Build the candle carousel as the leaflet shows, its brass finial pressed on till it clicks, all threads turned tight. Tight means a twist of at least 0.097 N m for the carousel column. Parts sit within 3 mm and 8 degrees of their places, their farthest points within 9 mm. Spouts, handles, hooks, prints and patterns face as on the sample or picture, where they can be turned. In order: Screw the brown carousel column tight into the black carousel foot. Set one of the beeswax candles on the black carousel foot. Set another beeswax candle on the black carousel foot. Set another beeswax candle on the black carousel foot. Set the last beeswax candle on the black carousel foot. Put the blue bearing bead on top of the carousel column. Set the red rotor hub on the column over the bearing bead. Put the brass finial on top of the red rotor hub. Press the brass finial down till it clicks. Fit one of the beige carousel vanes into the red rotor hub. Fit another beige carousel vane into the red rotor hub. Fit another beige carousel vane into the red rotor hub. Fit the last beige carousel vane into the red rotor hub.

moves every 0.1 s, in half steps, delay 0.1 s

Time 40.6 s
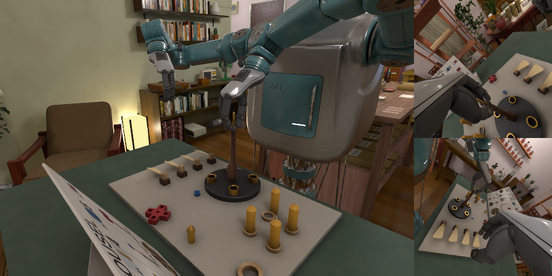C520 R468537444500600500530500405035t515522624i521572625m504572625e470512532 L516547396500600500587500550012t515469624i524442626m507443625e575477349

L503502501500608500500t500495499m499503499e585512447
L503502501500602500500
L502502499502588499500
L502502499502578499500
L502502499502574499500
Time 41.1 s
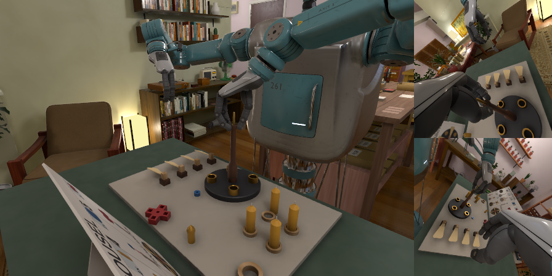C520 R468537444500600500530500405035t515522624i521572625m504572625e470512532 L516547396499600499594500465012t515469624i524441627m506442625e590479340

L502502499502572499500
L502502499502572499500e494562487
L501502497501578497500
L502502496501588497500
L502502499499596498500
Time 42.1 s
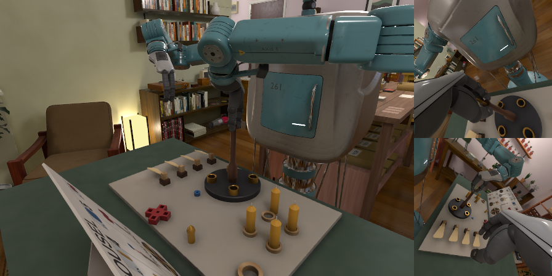C520 R468537444500600500530500405035t515522624i521572625m504572625e470512532 L516547396499600501457500410012t515468624i524441627m506442625e568500350

L501500497499550498500
L501500497499522498500
hold
L501500497498500501500
hold
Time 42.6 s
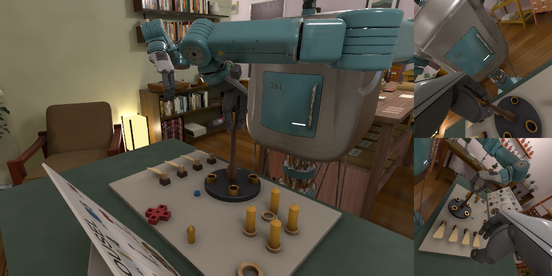C520 R468537444500600500530500405035t515522624i521572625m504572625e470512532 L516547396500600500437500422012t514469624i524442626m506442625e563499354

hold
L501500497500510500500t500494498i499508497m500505498
L501502497500522500500t501484495i498512495m500509496
L501502497499534498500t503474490i496517493m500514494
L501502497499546498500t504472489i496517493m499515493e474490529
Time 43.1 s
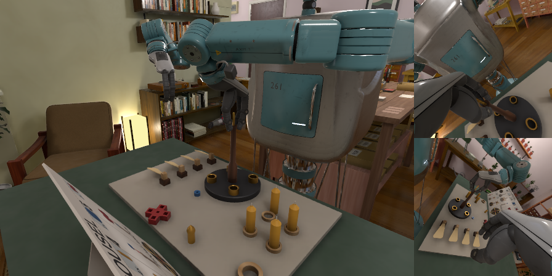C520 R469537444500600500530500405035t515522624i521572625m504572625e470512532 L516547396500600501426500433010t513468624i524444626m506443625e560500357

L499502498500550500500e473476532
L499502498498550501500
L499504498498552501500t505473488e479484530
L499504498500550500500
L500504500500540500500
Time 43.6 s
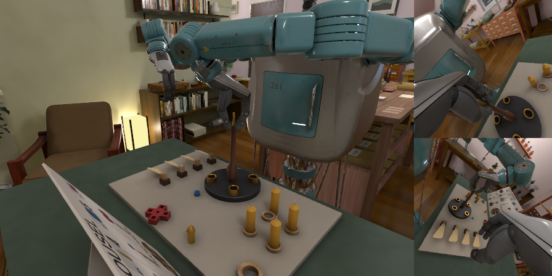C520 R469537444500600500530500405035t515522624i521572625m504572625e470512532 L516547396500600501404500473008t514467623i525445625m504444625e554495365

L500504500498530501500
L500504500498516501500
hold
hold
Lt503479493i496512495m501511495
Lt501493498i498504498m501504498
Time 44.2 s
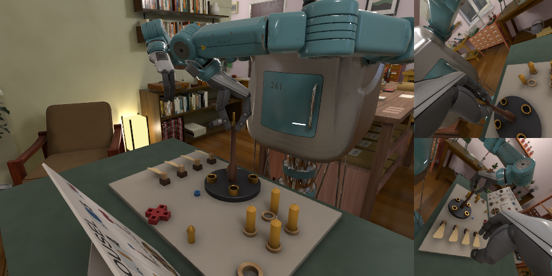C520 R469537444500600500530500405035t515522624i521572625m504572625e470512532 L516547396500600500401500487008t514467623i525445625m504444625e553495367

Lt500501500i500499500m500499500
Li500499500
L499504498t500501500i500498500m499498500
Lt500502500i500498500m499498500
L500502500500500500500t500505500i500493500m500494500
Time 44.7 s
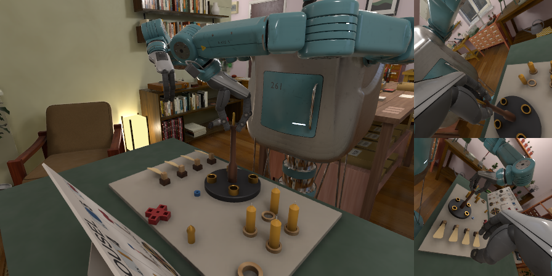C520 R469537444500600500530500405035t515522624i521572625m504572625e470512532 L516548396500600500401500487013t514470624i525443626m504441625e553495367

Lt501506500i500490500m501490500
Lt501503501i499492500m502492500
Lt501500501m502496500
L500500500500496500500m501500500
L500500500500478500500
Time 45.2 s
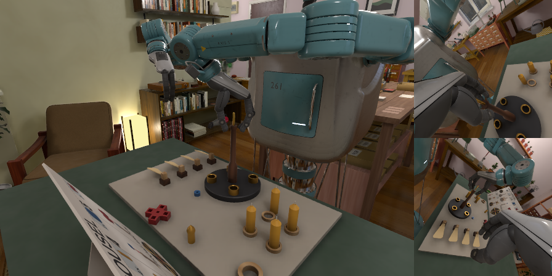C520 R468537444500600500530500405035t515522624i521572625m504572625e470512532 L516548396500600500401500487027t515475625i524433626m506432625e553495367

L500500500500456500500
L500500500500428500500e526504464
L500498500500408500500
L500498500500398500500e555502438
L502500499501396502500
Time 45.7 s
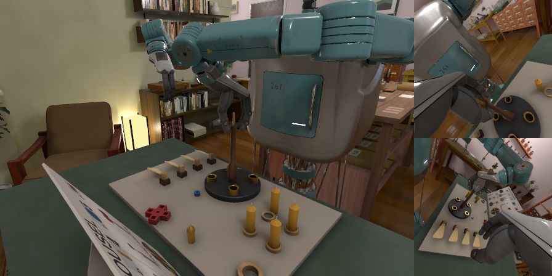C520 R468537444500600500530500405035t515522624i521572625m504572625e470512532 L516548396500600499425499434026t515474625i524433626m506433625e561497356

L502500499501396502500e576492433
L500498500503396501500
L500498500502396499500
L500500500500396500500e580468457
L500500500501398502500
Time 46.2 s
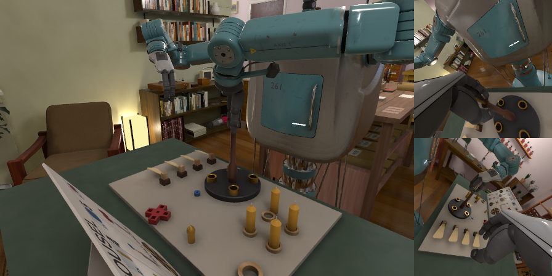C520 R468537444500600500530500405035t515522624i521572625m504572625e470512532 L516548396501600499511499401026t515474625i524433626m506433625e581492341

L500498500501402502500e555438485
L500498500501416502500e538418504
L500498500501430502500
L500498500502438499500
L501500502502442499500
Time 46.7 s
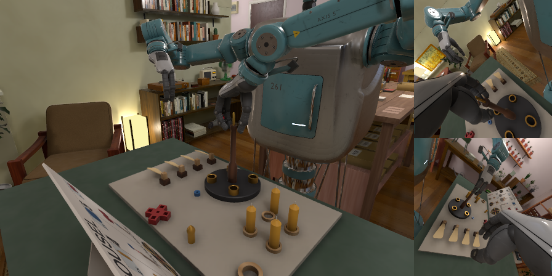C520 R468537444500600500530500405035t515522624i521572625m504572625e470512532 L516548396500600499578500437026t515474625i524433626m506433625e590473342

L501500502502442499500e497466517
L501500502500442500500e497518492
L499500498500440500500e491548482
L496498498501426502500e474546493
L497498499501408502500
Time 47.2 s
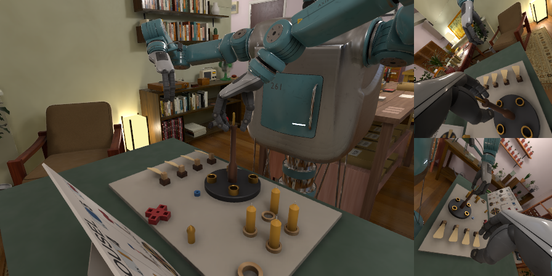C520 R469537444500600500530500405035t515522624i521572625m504572625e470512532 L517548396501600500599499487026t515474625i524433626m506433625e587475343

L498498501498398501500
L498498501498396501500
L498500501500412500500e428490554
L500500500500434500500
L502500499499462498500
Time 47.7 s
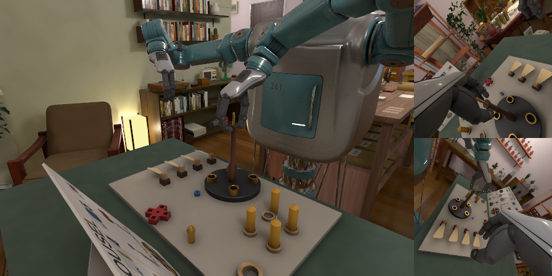C520 R468537444500600500530500405035t515522624i521572625m504572625e470512532 L516547396500600500576500565026t515474625i524433626m506433625e570474354

L502500499499484498500
L500500500
hold
Lt500497500i500502500m500502500
Lt500494500i500506500m500505500
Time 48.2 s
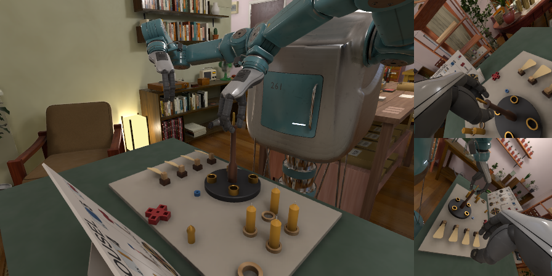C520 R469537444500600500530500405035t515522624i521572625m504572625e470512532 L516547396500600500567500574026t515474625i524433626m506433625e568474356

Lt500494500
Lt500494500i500506500m501505500
Lt500499500i500506500m501505500
Li500506500m500505500
Li499501499m500505500
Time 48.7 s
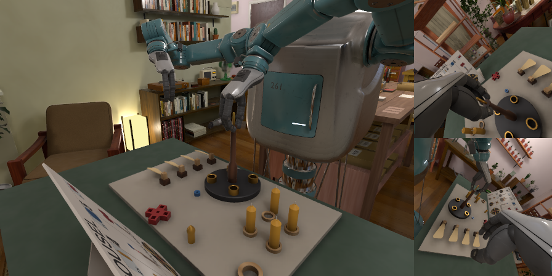C520 R469537444500600500530500405035t515522624i521572625m504572625e470512532 L516547396500600500567500574014t515469625i525440626m507440625e568474356

Lm500506500
Lt501494499i499504499m500501499
Lt501492498i499506499
L500502500500502500500
L500502500500518500500m500502499
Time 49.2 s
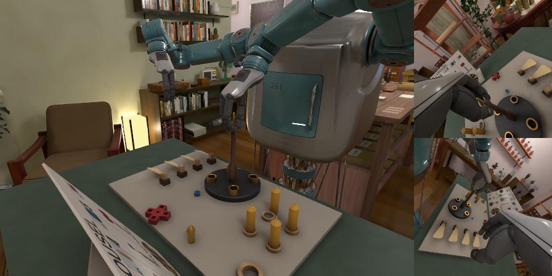C520 R469537444500600500530500405035t515522624i521572625m504572625e470512532 L516547396500600500568500574012t515469625i524441626m507442625e569474355

L500500500500540500500
L500500500500566500500e550504460
L500502500502588499500
L502502499502600499500e580510447
L503502501500604500500i499506498
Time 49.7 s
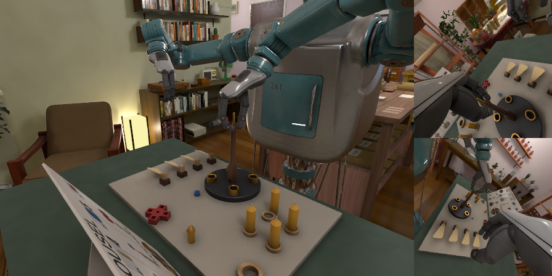C520 R468537444500600500530500405035t515522624i521572625m504572625e470512532 L516547396501600500596499528012t515468625i524441626m507442625e583476345

L503502501500592500500t500493498e552494478
L503502501502578499500
L502500499502570499500m499504498
L502500499500566500500
L500500500500566500500e500562481
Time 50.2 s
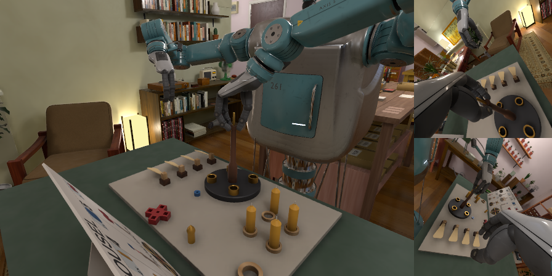C520 R468537444500600500530500405035t515522624i521572625m504572625e470512532 L516547396500600500588500453012t514467624i525440626m506442625e591476341

L500500500502568499500e493592478
L502500499502576499500
L502500499500588500500
L502500499500598500500
L502500499500604500500e431534533
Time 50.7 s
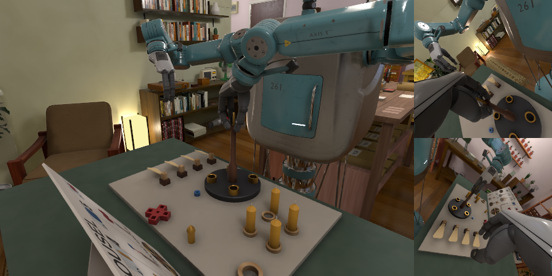C520 R468537444500600500530500405035t515522624i521572625m504572625e470512532 L516547396500600500537500407011t514467624i525441626m506442625e583496340

L502500499498606501500
L502500499498606501500
L502498499499594498500e428500554
L502498499499572498500
L502498499498546501500t502495499m500503499
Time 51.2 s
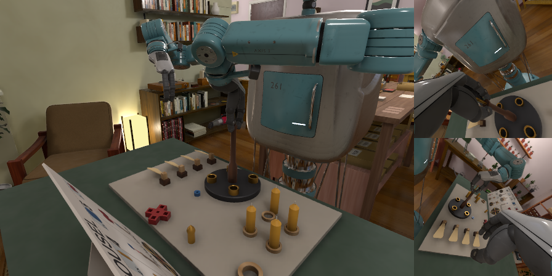C520 R468537444500600500530500405035t515522624i521572625m504572625e470512532 L516547396500600501450501414011t514468624i524441626m506442625e565499353

L503498498498520501500t502496499
Li499506499
Lt502494499
hold
L501500497498506501500t502486496i498509497m500507497
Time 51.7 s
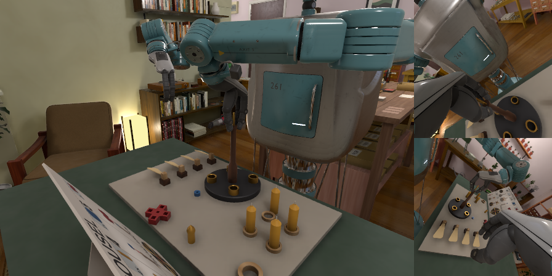C520 R468537444500600500530500405035t515522624i521572625m504572625e470512532 L516547396500600501438501422012t514468625i525442626m506442625e563499354

L501500497498516501500t503476491i497513494m500512494
L501502497500528500500t505469486i496517492m500515492
L501502497500540500500t505469487
L502502499497548499500t505470487i496516493e475484531
L501502497497552499500e474470534
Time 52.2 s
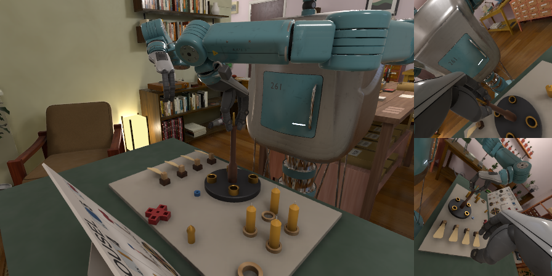C520 R468537444500600500530500405035t515522624i521572625m504572625e470512532 L516547396500600501420501440009t513467624i525444625m508442625e558498360

L501502497498552501500t506470487
L501504497500550500500
L501504497500546500500
L501504497498536501500e489490517
L501504497498522501500
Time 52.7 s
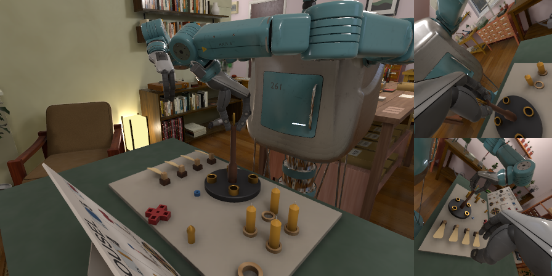C520 R468537444500600500530500405035t515522624i521572625m504572625e470512532 L516547397500600501402500480009t515467624i525444625m508442625e554495367

L501504494498510501500
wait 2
Lt502484495i497508497m498508497
Lt500501500i500501500m500501500
Li500499500m500499500
Lt500501500i500498500m501498500
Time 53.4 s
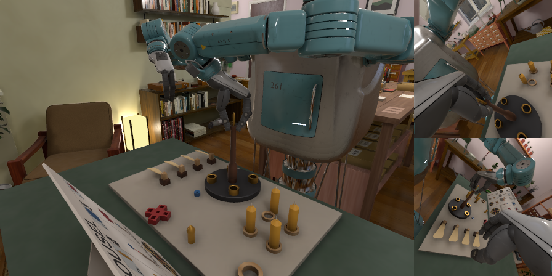C520 R469537444500600500530500405035t515522624i521572625m504572625e470512532 L516547396500600501401500487012t515469625i526442626m508442625e553494367

Lt500501500i500498500m501498500
Lt501502500i500497500m501498500
Lt501507499i500491499m500493499
Lt500505500i499492500m499492499
Lt500502500m498494500
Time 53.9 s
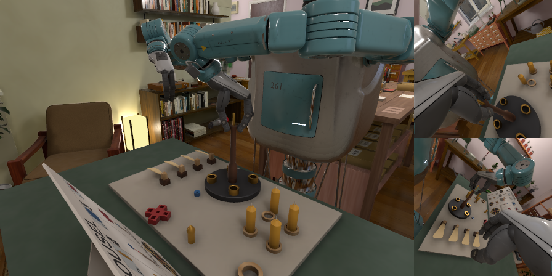C520 R469537444500600500530500405035t515522624i521572625m504572625e470512532 L516548396500600500401500487023t515474624i525436625m509435625e553495367

Li499498500m498499500
hold
Lt500499500
L501500502500492500500
L501500502500480500500
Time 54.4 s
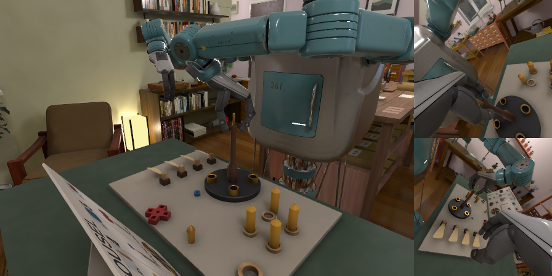C520 R468537444500600500530500405035t515522624i521572625m504572625e470512532 L516548396500600500401500485027t515474625i524432625m506432625e554495366

L500498500500464500500
L499496498500448500500
L500496500502444499500
L500498500502454499500e520500475
L500500500500472500500
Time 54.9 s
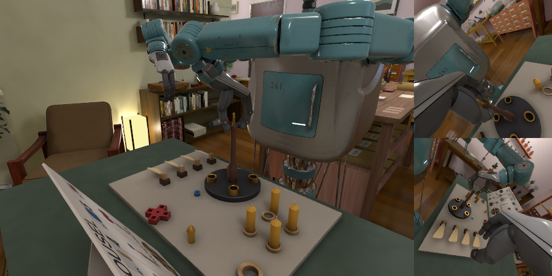C520 R469537444500600500530500405035t515522624i521572625m504572625e470512532 L516547396500600500416500447026t515474625i524432625m506432625e558496361

L500500500500488500500
hold
hold
Lt500497500i500502500m500502500
Lt500495500i500504500m500504500
Lt500495500i500504500
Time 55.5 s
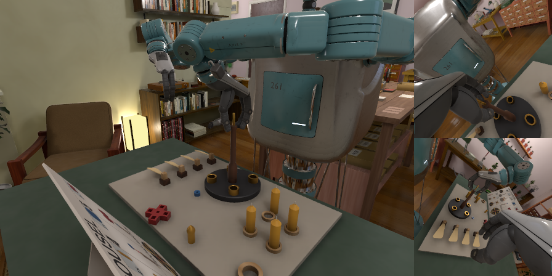C520 R468537444500600500530500405035t515522624i521572625m504572625e470512532 L516547396500600500419500442022t515471625i524434625m506434625e559496360

L500498500t500495500i500504500m500504500
Lt500495500i500504500m500504500
Lt500500499i500504500m500504500
Lt500501499i500505500m500502500
Li500505500m500499500
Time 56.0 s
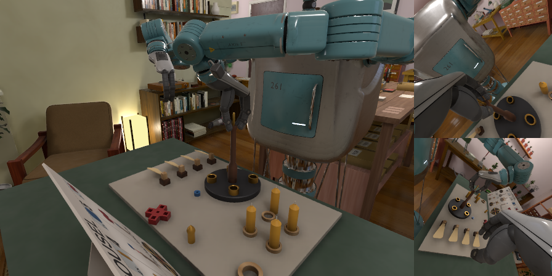C520 R468537444500600500530500405035t515522624i521572625m504572625e470512532 L516547396500600500418500442015t515469624i524441625m506439625e559496360

Li500505500
Li499502500m500501500
Lt500491498i498504498m500505498
Lt501486496i498506497m500507497
Lt501485496i499507497m499507497
L498500501t501484495i498508497m499508497
L498500501500502500500t502481493i498509496m499510496
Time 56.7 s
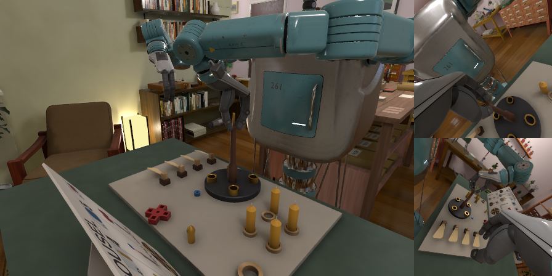C520 R469537444500600500530500405035t515522624i521572625m504572625e470512532 L516547396500600500418500442010t516467624i524444625m506439625e559496360

L499500503500514500500
L499502503500528500500t502479492i498511496m500511495
L498502501500546500500t502477490i497512495m500512494
L500504500500556500500t501474489i497514494m500513494
L501504502500552500500e483490525
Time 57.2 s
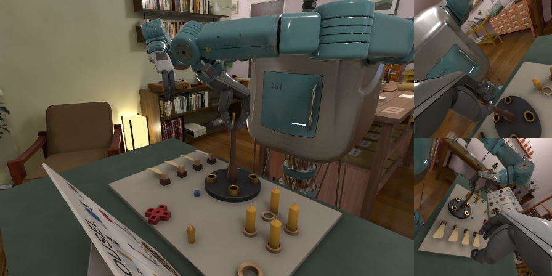C520 R469537444500600500530500405035t515522624i521572625m504572625e470512532 L516547396500600500407500464008t519465623i523444625m506441624e555496364

L500504500500540500500t498475489
L500504500498522501500t496475489m499510495
hold
hold
Lt496481493i498511496m500507497
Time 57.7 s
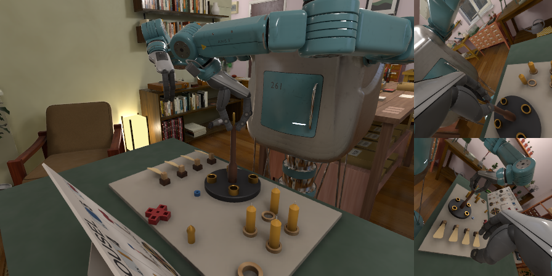C520 R469537444500600500530500405035t515522624i521572625m504572625e470512532 L516547396499600500401499487008t521465623i524444625m505442624e553494367

Lt498494498i499504499m500503499
Lt500501500i500499500m500499500
Lt500501500i499499500
Lt500502500i500498500m500498500
Lt500502500i500498500m500498500
Lt499505500i500492500m501494500
Lt496511501i500487500m501487501
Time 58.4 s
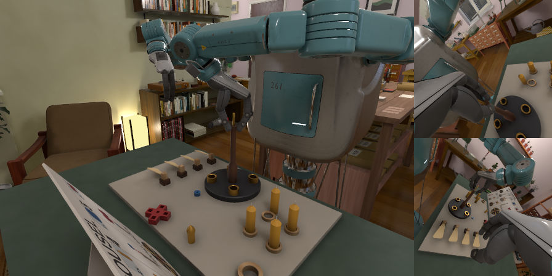C520 R469537444500600500530500405035t515522624i521572625m504572625e470512532 L516548396500600500401500487014t521469623i524440625m505439624e553495367

Lt495509501m501490501
hold
hold
Lt499501500
Lt499500500
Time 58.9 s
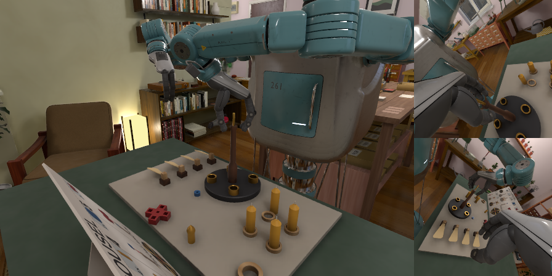C520 R468537444500600500530500405035t515522624i521572625m504572625e470512532 L516548396500600500401500487036t515479624i524428625m506428625e553495367

Lt499500500
hold
Lm500499500
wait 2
L500496500
L500482500
L500464500e498474504
L500448500e502454506
L500442500e502444511
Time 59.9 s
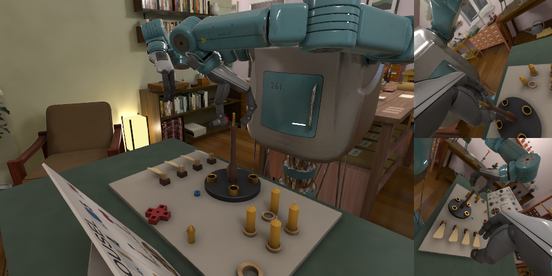C520 R469537444500600500530500405035t515522624i521572625m504572625e470512532 L516541396500600500401500487036t515479624i524428625m506427625e554489367

L503456498500492500500e507458503
L506482491502482499500e511486488
L517514475502464499500e524504463
L527538458500448500500
L540556445500438500500
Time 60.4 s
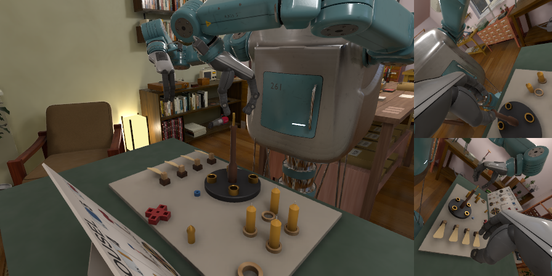C520 R468537444500600500530500405035t515522624i521572625m504572625e470512532 L520539391500600500407500463036t515479624i524428625m506427625e560485360

L546570439500434500500
L546574436500434500500e582534425
L546574436500434500500e586530434
L547572440502436499500e590530443
L543568445502440499500
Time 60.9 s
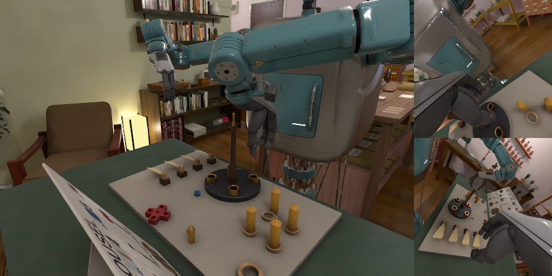C520 R468537444500600500530500405035t515522624i521572625m504572625e470512532 L532558374500600500445500416036t515479624i524428625m506427625e581494341

L534554456500452500500
L523538470500466500500
L513522484500482500500
L508514490
L503508493
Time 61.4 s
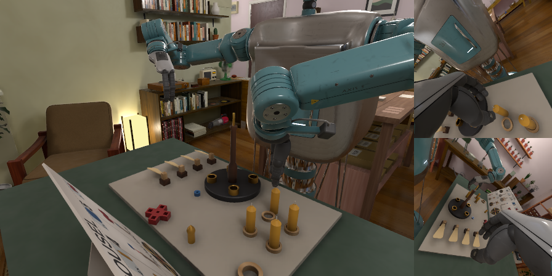C520 R469537444500600500530500405035t515522624i521572625m504572625e470512532 L538568367500600500470500405036t515479624i524428625m506427625e593500336

L502504496
hold
hold
hold
L501516502
L499534503
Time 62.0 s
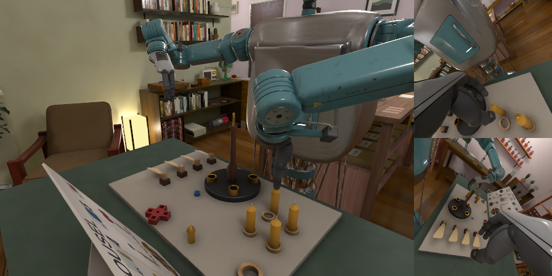C520 R468537444500600500530500405035t515522624i521572625m504572625e470512532 L538568366500600500470500405036t515479624i524428625m506427625e593500336

L499542503e491514504
L498538501
L500526500
L500518500
L500510500
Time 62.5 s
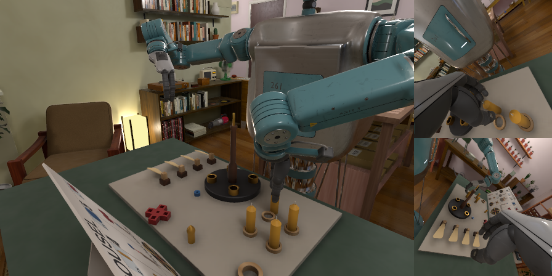C520 R468537444500600500530500405035t515522624i521572625m504572625e470512532 L538577367500600500470500405036t515479624i524428625m506427625e591504336

L500506500
hold
hold
hold
Lt500495500i500505500m500504500
hold
